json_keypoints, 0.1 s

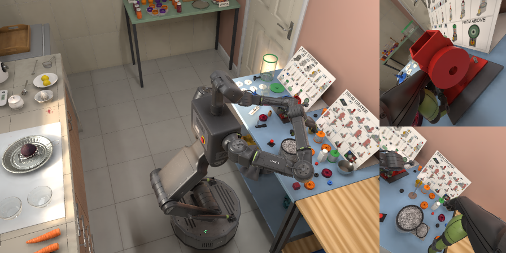R 450 -199 301, 0 0 -100, 100 0 0, 96, tips 15 -12 123, 21 106 124, 4 106 125, -13 107 122, -28 104 102. L 643 167 31, 0 1 -100, -34 -94 -1, 3, tips 18 -33 106, 18 -57 108, 6 -44 68, -10 -41 61, -22 -40 56. Base. Camera -559 -1071 1569, 26 64 -72, 93 -37 0
{"right": {"points": [450.6, -199.2, 420.9, 392.3, -199.0, 301.1, 508.3, -199.1, 300.8], "thumb": [14.9, -12.0, 123.1], "index": [21.1, 105.6, 124.2], "middle": [3.9, 106.3, 125.3], "ring": [-12.6, 106.7, 121.6], "little": [-28.2, 104.3, 102.2]}, "left": {"points": [642.8, 165.9, 151.1, 638.9, 156.4, 31.0, 646.5, 177.7, 31.2], "thumb": [17.5, -32.6, 106.5], "index": [18.4, -56.9, 108.1], "middle": [6.3, -43.5, 68.3], "ring": [-9.6, -40.8, 61.1], "little": [-21.6, -40.2, 55.5]}, "base": [0.0, 0.0, 0.000]}

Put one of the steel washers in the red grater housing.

{"right": {"points": [450.5, -199.1, 420.9, 392.4, -199.2, 301.0, 508.4, -199.2, 300.8]}, "left": {"points": [642.6, 166.4, 151.1, 639.0, 157.8, 31.0, 645.9, 177.3, 31.1], "thumb": [17.4, -33.7, 105.4], "index": [18.4, -54.0, 106.8], "middle": [6.2, -43.5, 68.5], "ring": [-9.7, -41.2, 61.2], "little": [-21.4, -40.2, 55.5]}}
